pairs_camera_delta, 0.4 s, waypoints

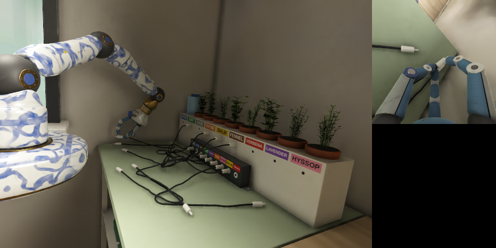R -294 57 1037, -62 78 8, -49 -47 73, 18, tips 0 -5 147, 31 18 147, -8 7 147. Base. Camera 321, 8 -98 -17

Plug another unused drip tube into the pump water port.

position x=+63 y=-61 z=-32 rotation rx=+3.6 ry=+30.6 rz=+16.5 grip=-15 thumb thumb_x=+0 thumb_y=+6 thumb_z=-3 index index_x=+0 index_y=+0 index_z=+0 middle middle_x=+7 middle_y=-7 middle_z=-4 | base forward=+0 left=+0 turn_left=+0.0
